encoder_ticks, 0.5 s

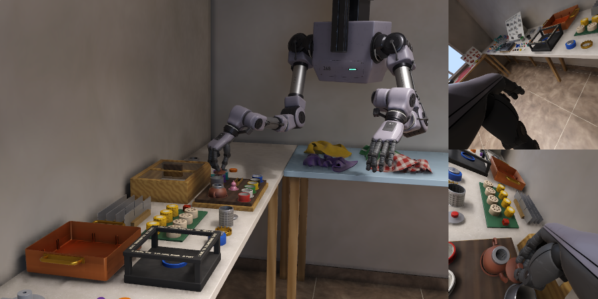R joints 21 -10 78 -23 -66 23, 603 -228 132, -1 0 -100, 95 -33 -1, 6, tips 15 34 124, 21 56 126, 5 53 124, -12 43 56, -28 40 51. L joints 25 25 92 25 -80 1, 592 425 246, 0 0 -100, -100 0 0, 96, tips 15 12 123, 26 -105 124, 5 -106 125, -16 -106 122, -40 -102 103. Torso joints 612. Base. Camera 2155 1108 628, -75 -63 -20, -65 76 0
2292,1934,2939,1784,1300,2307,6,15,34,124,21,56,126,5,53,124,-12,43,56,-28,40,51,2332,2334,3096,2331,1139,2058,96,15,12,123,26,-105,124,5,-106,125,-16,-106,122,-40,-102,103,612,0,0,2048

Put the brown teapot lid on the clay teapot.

2369,1936,2761,1803,1408,2294,0,16,41,122,21,50,124,5,53,124,-12,43,56,-28,40,51,2334,2334,3095,2332,1139,2058,96,15,12,123,26,-105,124,5,-106,125,-16,-106,122,-40,-102,103,612,0,0,2048
